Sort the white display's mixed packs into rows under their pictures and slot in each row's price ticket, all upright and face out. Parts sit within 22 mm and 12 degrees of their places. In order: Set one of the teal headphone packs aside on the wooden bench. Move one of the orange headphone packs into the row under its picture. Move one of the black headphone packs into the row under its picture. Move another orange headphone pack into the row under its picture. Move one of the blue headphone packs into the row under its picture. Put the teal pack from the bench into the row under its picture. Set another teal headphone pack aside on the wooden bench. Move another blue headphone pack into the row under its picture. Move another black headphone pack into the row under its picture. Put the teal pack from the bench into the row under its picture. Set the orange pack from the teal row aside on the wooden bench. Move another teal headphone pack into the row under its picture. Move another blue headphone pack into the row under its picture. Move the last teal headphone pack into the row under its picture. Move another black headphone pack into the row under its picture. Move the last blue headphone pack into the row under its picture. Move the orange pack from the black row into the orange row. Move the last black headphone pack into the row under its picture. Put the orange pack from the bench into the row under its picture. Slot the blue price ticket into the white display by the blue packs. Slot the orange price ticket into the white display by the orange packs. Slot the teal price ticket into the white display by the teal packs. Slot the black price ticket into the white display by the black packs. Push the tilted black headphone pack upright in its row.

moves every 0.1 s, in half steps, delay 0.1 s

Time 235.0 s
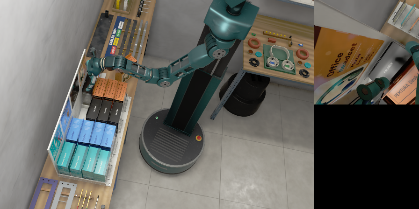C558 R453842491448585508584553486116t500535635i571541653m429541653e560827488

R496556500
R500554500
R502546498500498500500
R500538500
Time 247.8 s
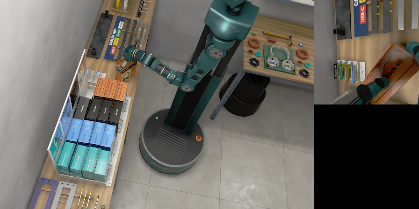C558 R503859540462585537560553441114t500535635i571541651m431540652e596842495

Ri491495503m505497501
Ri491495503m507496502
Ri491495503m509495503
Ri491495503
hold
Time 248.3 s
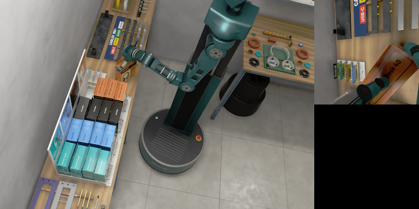C558 R503859540462585537560553441112t500535635i567539653m431540652e596842495

Rm509495503
R500496502
R500482500
R500460500
R500430500
R502406500
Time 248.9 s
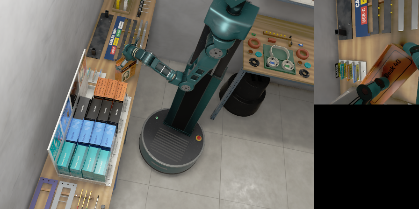C558 R503856540462585537560553441112t500535635i568539653m431540652e595842495

R502390500
R500386500498504500500
R500392502498512500500
R502396502500518498500
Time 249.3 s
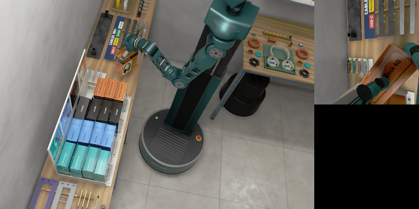C558 R504836541462584538560554441112t500535635i568539653m431540652e583839498

R504400504500522498500
R504406502500522500500
R504424502500518500500
R504444502500512500500
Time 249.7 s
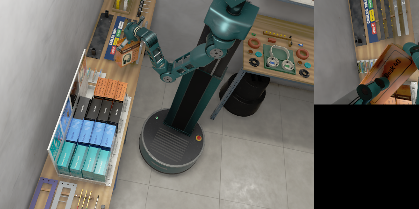C558 R504813541468585542551553432112t500535635i568539653m431540652e565830499

R502470502
hold
R502498500500502498500
hold
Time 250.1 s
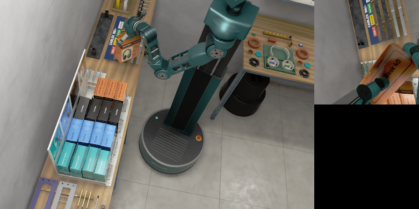C558 R505805542470585544547553429112t500535635i568539653m431540652e558825500

hold
R487500487500494500500
R472500474500486500500
R452498456500478500500
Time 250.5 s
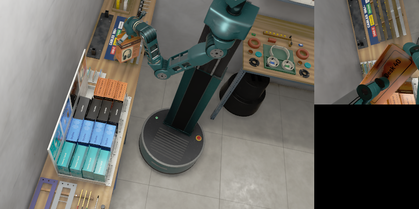C558 R504805541470585544548553430111t500535635i568539653m431540652e558825499

R436498439498472500500
R425498428498466500500
R423500425500464502500
R423498425500464502500
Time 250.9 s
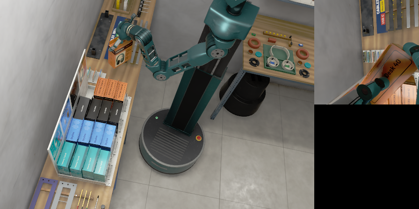C558 R491805529463585537560552440111t500535635i568539653m431540652e555823495

R423498425500464502500
R423498425498464500500
R423498425498462500500
R426496430496462502500
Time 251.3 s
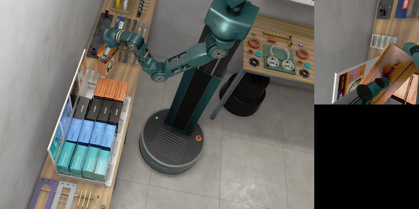C558 R474805513454585526574553458112t500535635i568539653m431540652e551820491

R428494436494464505500
R437492451488468505500
R447494467482472506500
R462506483484480505500
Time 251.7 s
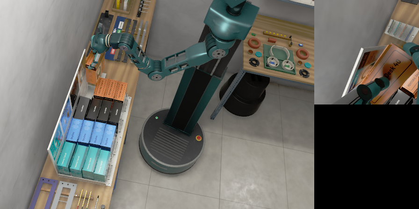C558 R459805499448585511581553475111t500535635i568539653m431540652e547815490

R477518492490486503500
R492514497
R498504498
hold
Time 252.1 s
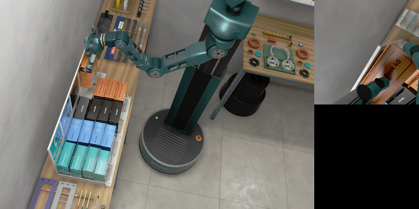C558 R453807496446584498583552480111t500535635i568539653m431540652e546814493

hold
hold
hold
R502498502
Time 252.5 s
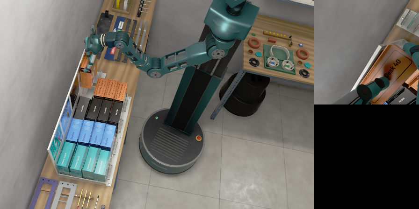C558 R453807495446584498583553480112t500535635i568539653m431540652e546814493

hold
hold
hold
R500512496502500500500
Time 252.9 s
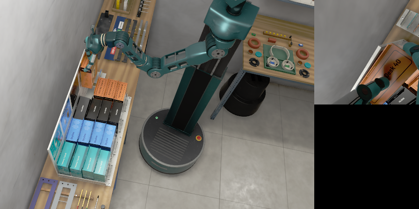C558 R453807496446584498583553480112t500535635i568539653m431540652e546814493

R497528490506502497500
R494548482510502497500
R496556476512500499500
R498566478514500499500
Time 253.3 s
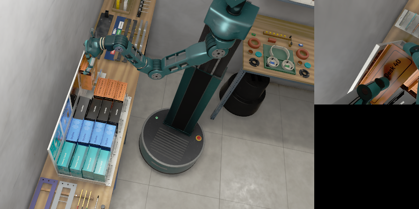C558 R452813494447585502583553482112t500535635i568539653m431540652e548816490

R498572482512500499500
R499586490
R502596496
R502602502
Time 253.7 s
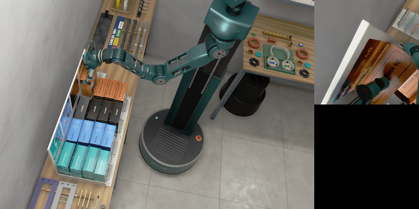C558 R452829490448585509583553486111t500535635i568539653m431540652e554822487

R502598500
R502586500
R500568498
R500548500
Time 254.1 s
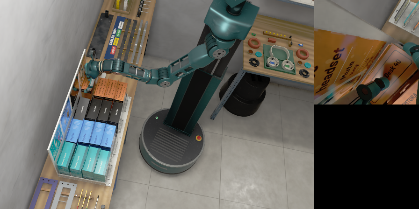C558 R452849491448585509583553486111t500535635i568539653m432540652e560827488

R500532500
R502516500
R502504500
hold
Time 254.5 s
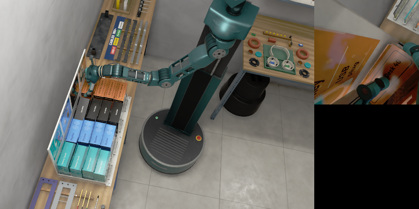C558 R452857490447584509583554486112t500535635i568539653m431540652e562828488

hold
Ri501500501m499501500
Ri499499501m499500501
Ri498499502m500500501
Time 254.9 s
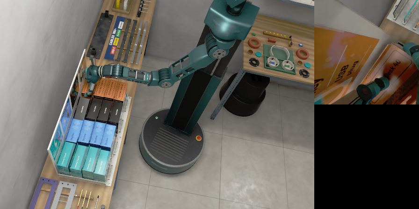C558 R452857490447585509583553486113t500535635i569540653m430540652e562828488

Ri498499502
Ri498499502
Ri500500501m503498501
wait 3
R500482500i502501497m500500499
R500458502i505503496
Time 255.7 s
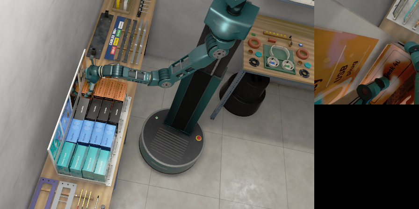C558 R452857490448585508583553486115t500535635i570541654m430541652e562828488

R500424502i505503496
R510408503i502501498m499500500
R547424506i499499501
R583456513i497498502
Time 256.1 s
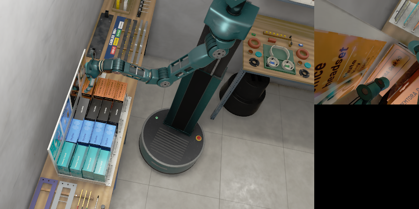C558 R453843491447585508583553486118t500535635i574543650m430541652e560827488

R604480519496500500500
R604488521490500501500
R586496516490500499500m499500501
R557498513492500499500
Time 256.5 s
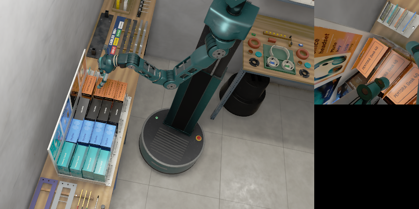C558 R469837494447584507583554485116t500535635i572541652m429541652e572834490

R529502505
hold
hold
hold
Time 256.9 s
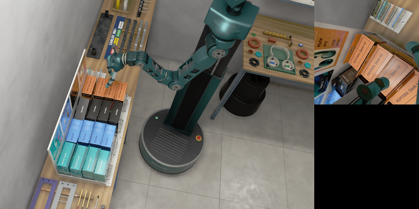C558 R480837496447585503583553482117t500535635i571541652m428541653e578837491

hold
hold
Rt500495505
Rt500469520
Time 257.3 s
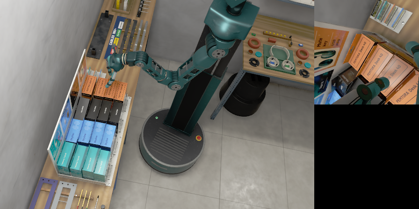C558 R480837496447585503583553482117t500535635i571541652m428541653e577837491

Rt500436527i501501501m499500500
Rt500408518m499501500
Rt500410499i501501500
hold
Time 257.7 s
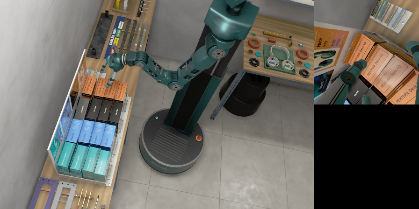C558 R480837496447585503583553482100t500492659i572542653m428542653e577837491

hold
Rt500490496
hold
R500498500t500504499i498499500m502499500
